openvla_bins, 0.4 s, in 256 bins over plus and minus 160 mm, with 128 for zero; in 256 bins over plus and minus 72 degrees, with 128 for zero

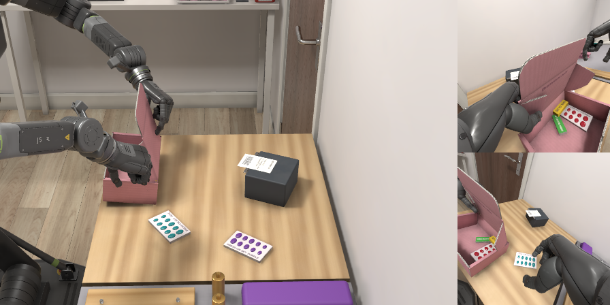R -219 60 1376, -10 66 75, 93 -21 31, 28, tips 15 17 125, 15 76 125, 7 44 74, -10 40 66, -21 39 60. L -201 -60 1642, -8 100 1, -91 -7 42, 0, tips 21 -40 122, 17 -58 124, 7 -45 63, -10 -43 55, -22 -42 51. Base. Camera 1000, 1 -83 -57

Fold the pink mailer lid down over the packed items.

128 128 128 128 128 128 73 128 128 128 128 128 128 128 128 128 128 128 128 128 128 128 139 127 129 129 137 124 0 129 124 126 129 131 126 128 128 128 128 128 128 128 128 128 128 128 128
